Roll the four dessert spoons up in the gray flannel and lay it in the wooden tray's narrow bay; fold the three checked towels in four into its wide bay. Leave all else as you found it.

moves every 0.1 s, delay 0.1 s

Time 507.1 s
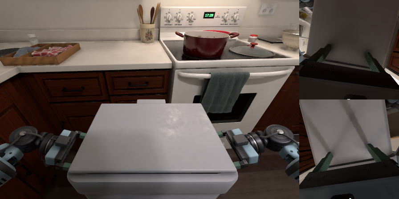C535 R553610321407538500500500400108e623588247 L445610321593538501499500600108e372588246 E500535

hold
R493501498 L505501499
R502499498 L496499498
R512493499500499498500 L486493498500500501500
R521484500500499495500 L478484500500500505500
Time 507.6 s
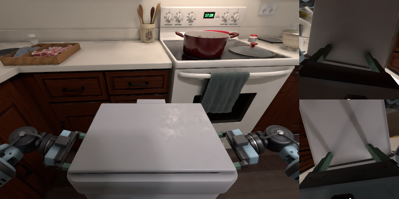C535 R554610321407537500500500400108e624587246 L444610320593537501499500600108e371587246 E500535

R518474500500500492500 L482474500500500508500
R512468499500500490500 L488467500500501511500
R509464500500500489500 L490465500500501512500
R509465500500500488500 L491465499500500512500
R508465497500500488500 L492465497499500512500
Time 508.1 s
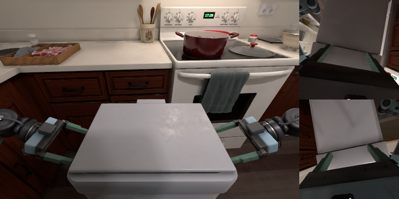C535 R562593321415553500500500400108e629575248 L436594320585553500500500600108e365575248 E500535

R508466494499500488500 L492466495499501512500
R506468490499500487500 L493468490500501512500
R505470486500500487500 L493470486500500513500
R503471481500500487500 L495471482500500514500
R502473477500500486500 L496473479500500514500
